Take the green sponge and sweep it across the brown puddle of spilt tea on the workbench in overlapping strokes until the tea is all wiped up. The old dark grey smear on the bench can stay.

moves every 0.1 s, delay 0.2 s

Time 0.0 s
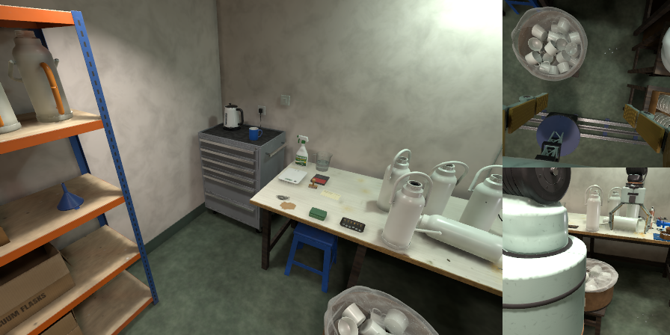C527 R681681311500600500585500447176e641490280

hold
B500502500
B500506500
B500511500
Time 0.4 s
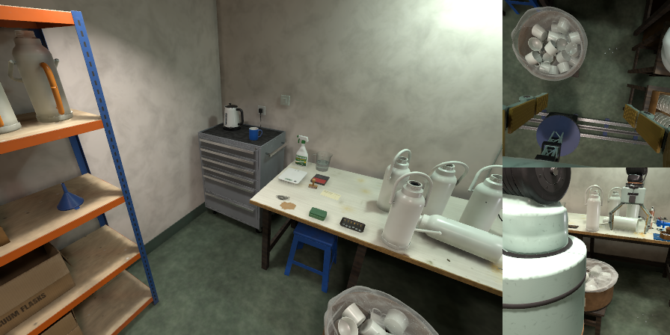C527 R681681311500600500585500447176e641490280

B500517500
B500523500
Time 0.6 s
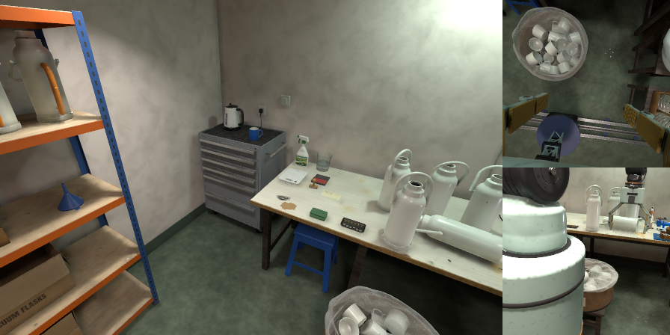C527 R681681311500600500585500447176e641490279

B500529500
B500534500
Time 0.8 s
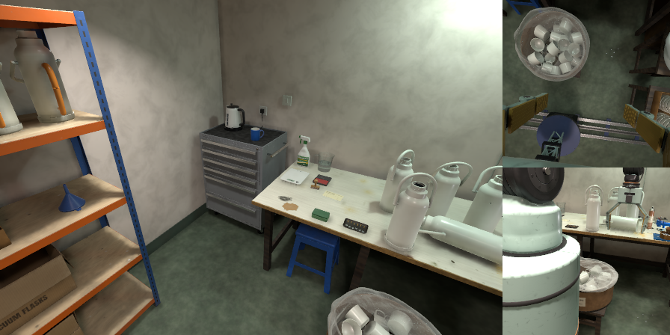C527 R681681311500600500585500447176e642490279

B500539500
B500544500
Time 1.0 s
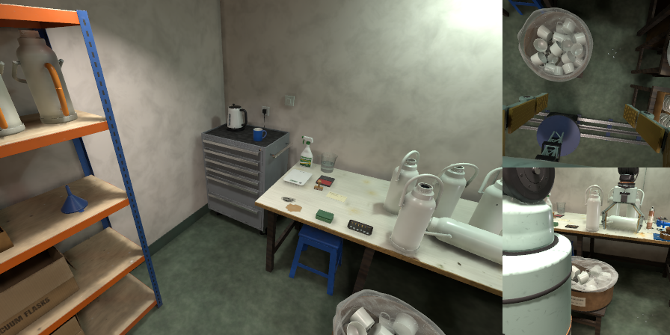C527 R681681311500600500585500447176e642490279

B500548501
B500552501
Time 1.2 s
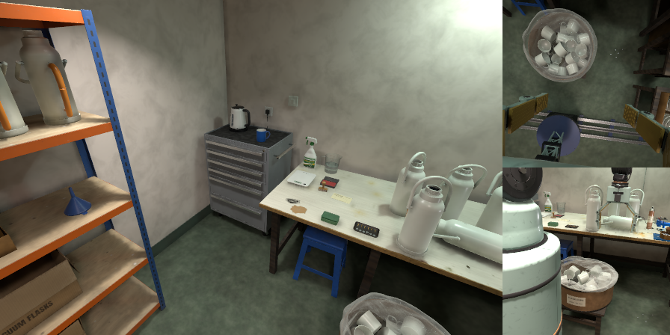C527 R681681311500600500585500447176e643490278

B501556500
B501559500
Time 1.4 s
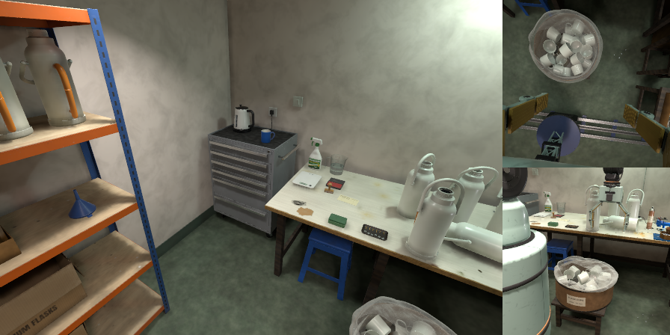C527 R681681311500600500585500447176e643490278

B500562500
B500564500
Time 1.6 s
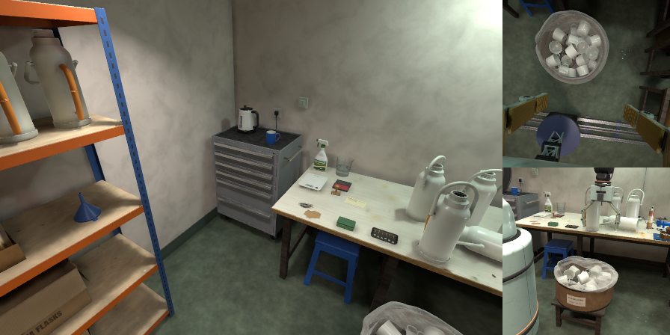C527 R681681311500600500585500447176e644490278

B500566500
B500568501
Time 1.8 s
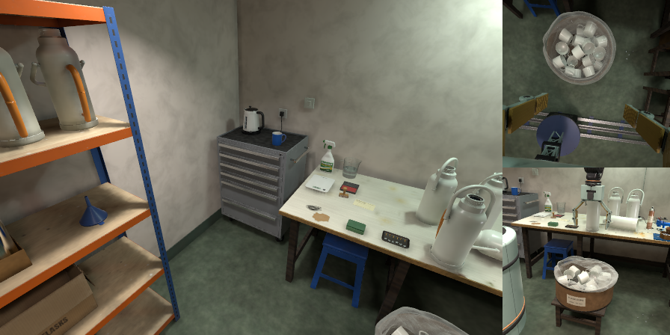C527 R681681311500600500585500447176e644490278

B500569501
B500569500
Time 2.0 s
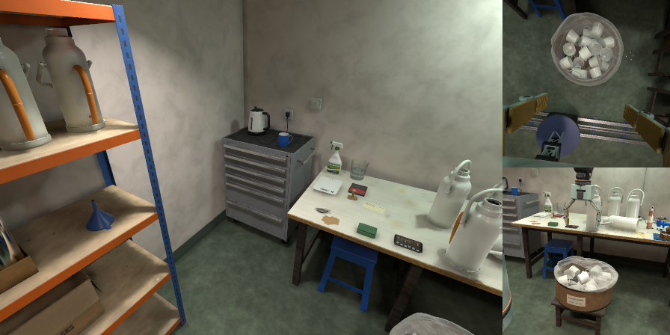C527 R681681311500600500585500447176e644490278

B501569500
B501569500
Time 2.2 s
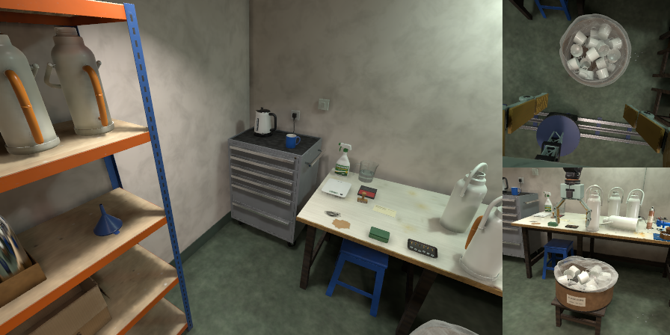C527 R681681311500600500585500447176e644490278

B500568500
B500566500
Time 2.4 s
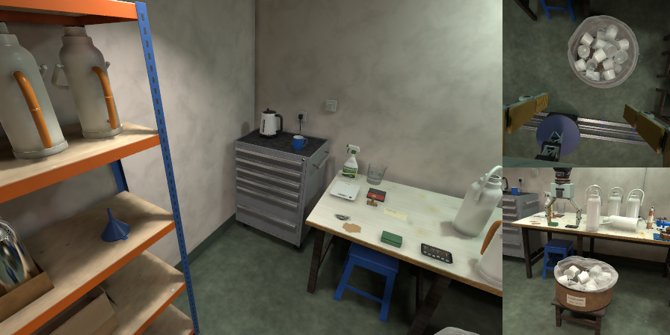C527 R681681311500600500585500447176e644490278

B500564501
B500562501
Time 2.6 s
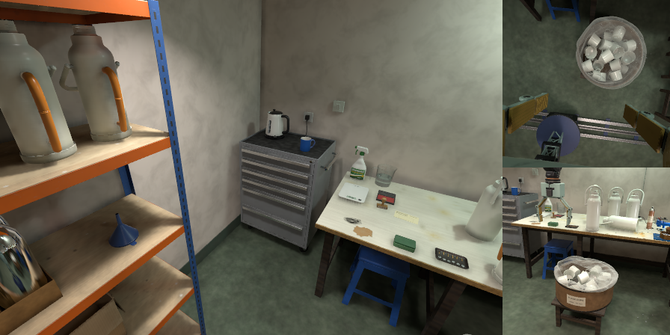C527 R681681311500600500585500447176e644490278

B501560500
B501556500
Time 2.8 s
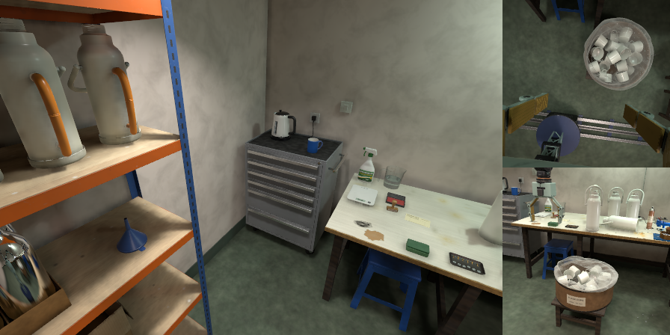C527 R681681311500600500585500447176e644490278

B500552500
B500548500
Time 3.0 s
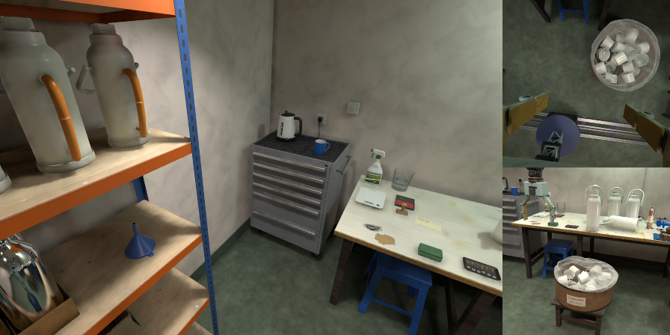C527 R681681311500600500585500447176e643490278

B501544500
B500539500
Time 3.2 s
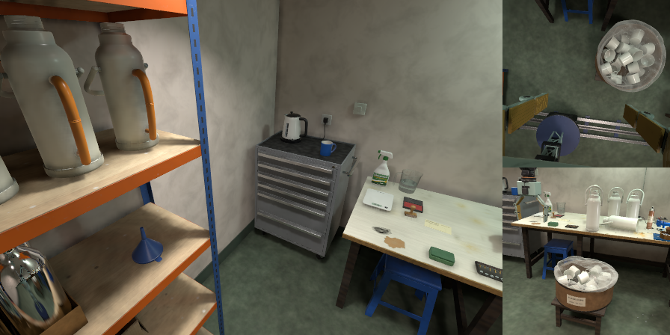C527 R681681311500600500585500447176e643490279

B500534500
B501529500
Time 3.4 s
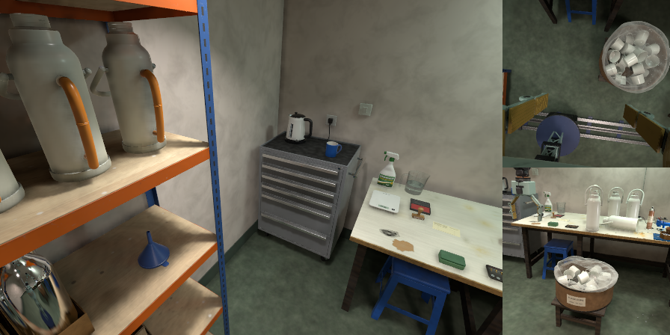C527 R681681311500600500585500447176e643490278

B500524501
B500518501
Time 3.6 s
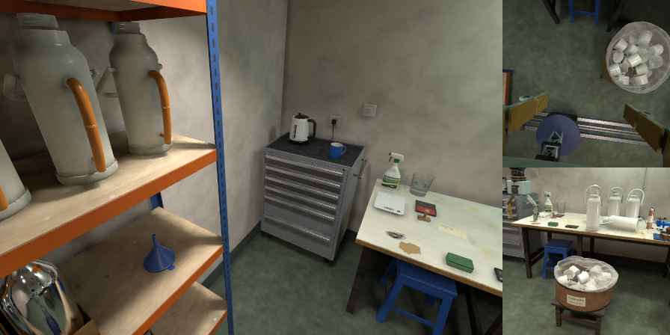C527 R681681311500600500585500447176e642490279

B500512500
B500506500
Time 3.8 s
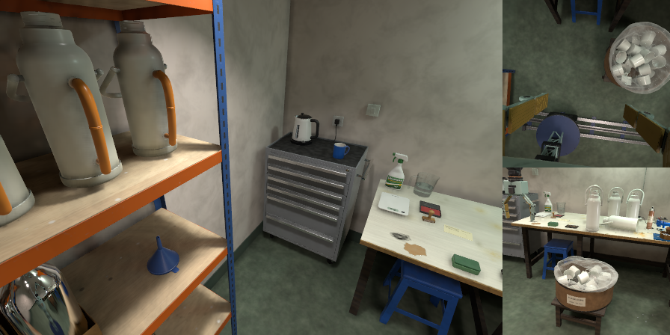C527 R681681311500600500585500447176e642490279

hold
hold
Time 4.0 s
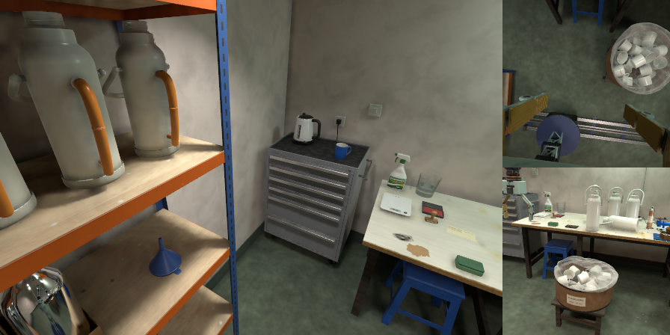C527 R681681311500600500585500447176e641490280

hold
hold
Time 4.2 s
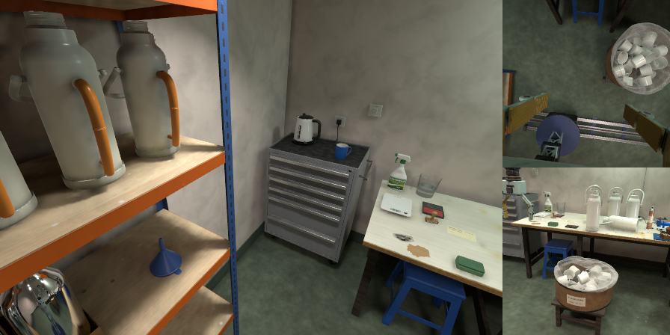C527 R681681311500600500585500447176e640490280

hold
hold
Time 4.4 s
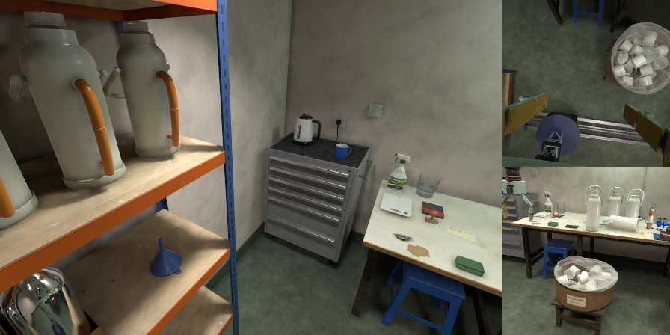C527 R681681311500600500585500447176e641490280

R505502510501500499500
R511504521502500499495
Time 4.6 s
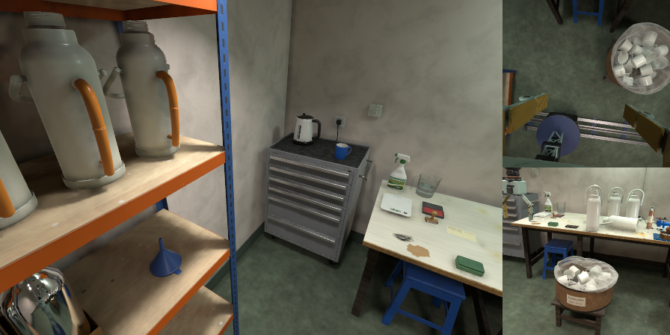C527 R681681311500600500585500447176e641490280

R517507532502500499500
R521509540503500498491
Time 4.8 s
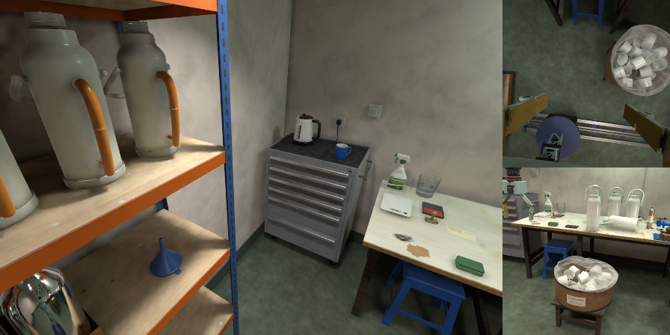C527 R683681314501600501585500447176e641490280

R524509545504500497500
R524509546505500497497
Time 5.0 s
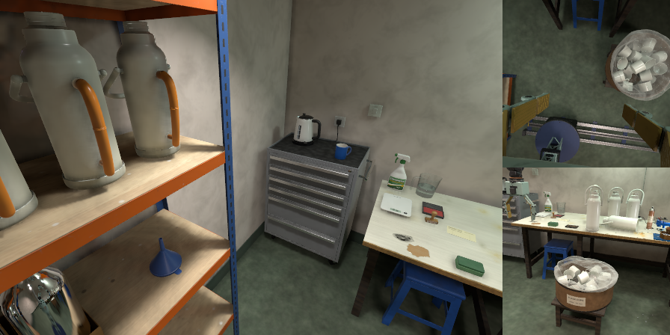C527 R687683322501600502585500447168e642493284

R525509548506500496500
R525510548506500496496
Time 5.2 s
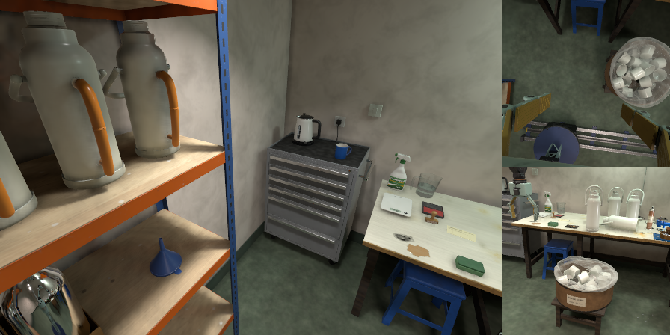C527 R692685332503600504585500447165e644497288

R525509547506500496500
R525509547507500496497
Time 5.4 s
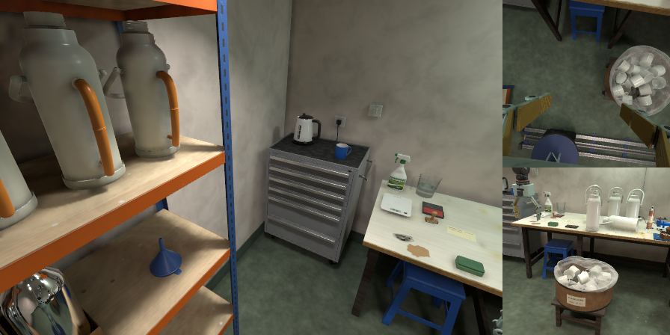C527 R697687342504600507585500447161e645502292

R525510548507500496500
R525510548506500496496
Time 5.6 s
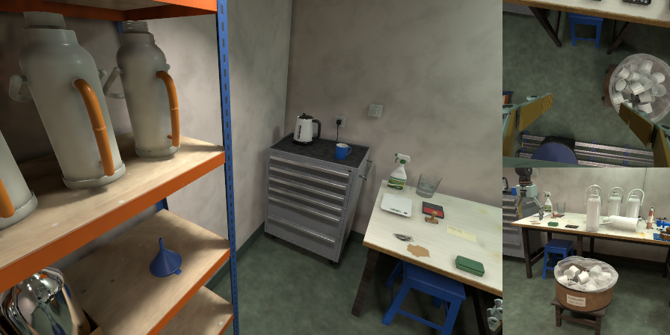C527 R703689352506599510585500447158e647507297

R524510548506500496500
R524509548507500495497
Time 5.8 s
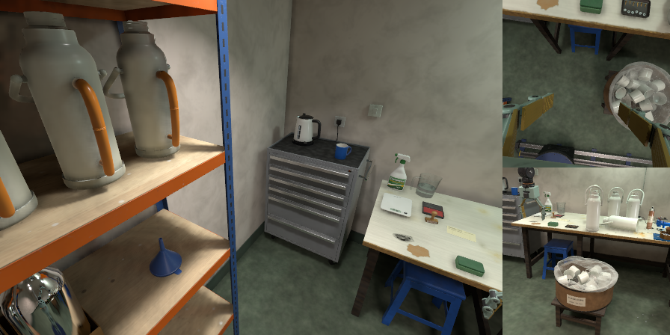C527 R708691363508599513585500447154e648512301

R525509547507500495500
R526509547507500496497
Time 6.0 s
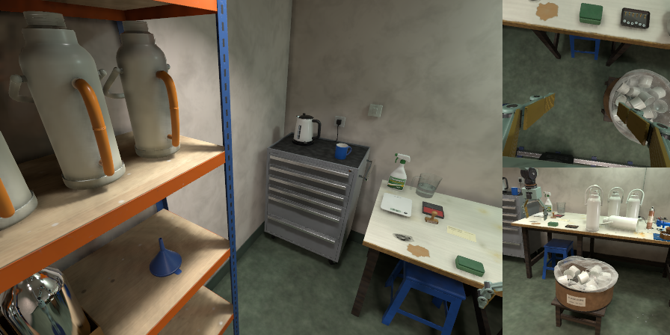C527 R713693373509598516585500447150e650519305

R525510548507500496500
R525510548507500495496
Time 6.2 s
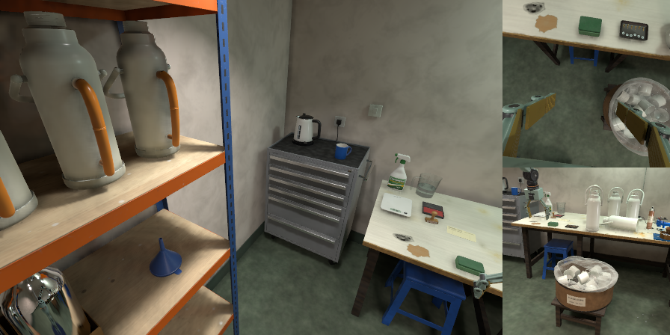C527 R719695383512598519585500447147e651525310

R525509548506500495500
R525510548506500496497
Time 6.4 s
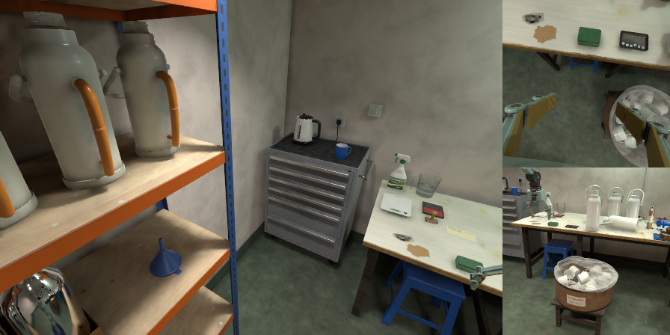C527 R724697394513597522585500447144e653532313

R525510548507500495500
R525510548507500495496
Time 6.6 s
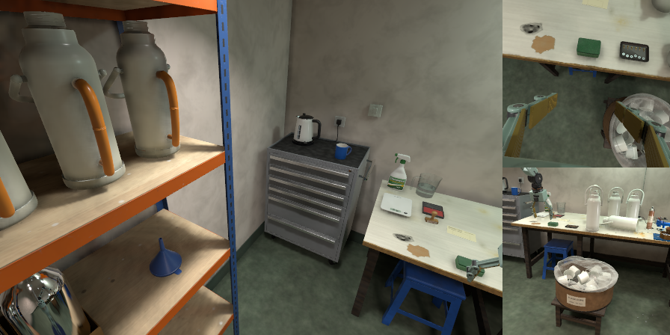C527 R729699404515596524585500447140e654539318

R525509548507500495500
R525510548507500495497
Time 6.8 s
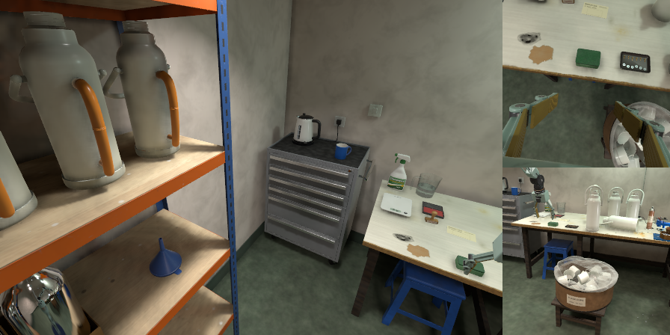C527 R735701414517595527585500447137e655548321

R525510546507500495500
R523509542507500495500
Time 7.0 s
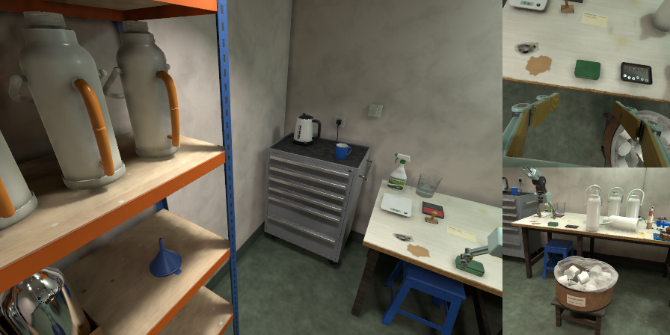C527 R740703425519594529585500447133e657558325

R518507533506500496500
R513505523506500497500
